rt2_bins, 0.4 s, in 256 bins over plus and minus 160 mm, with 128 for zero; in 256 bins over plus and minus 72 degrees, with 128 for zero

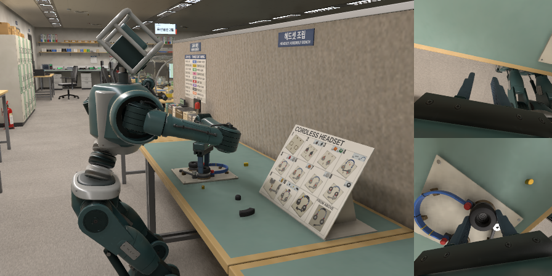R 359 36 49, 0 0 -100, -65 -76 0, 55. L 202 449 182, 0 0 -100, -1 -100 0, 37. Base. Camera -121 -1472 517, 30 93 -21, 95 -31 0

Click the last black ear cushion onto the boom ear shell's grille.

0 128 128 123 128 128 128 162 128 128 128 128 128 128 168 128 128 128
